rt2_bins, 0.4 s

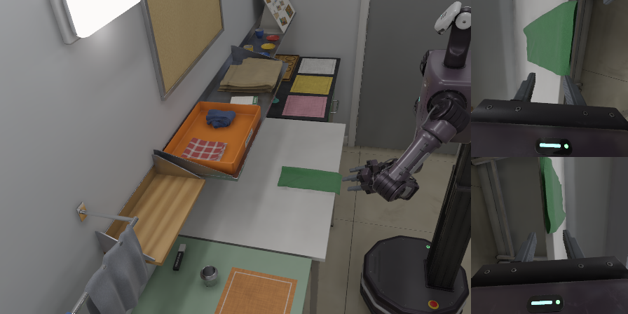R 363 -70 6, 96 21 -19, 19 0 98, 46. L 380 65 59, 87 -17 -46, -47 3 -88, 48. Base. Camera 362 1566 1324, 27 -76 -59, -96 -28 -8

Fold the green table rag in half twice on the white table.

0 134 126 128 128 128 128 149 125 131 103 123 89 125 151 128 128 128
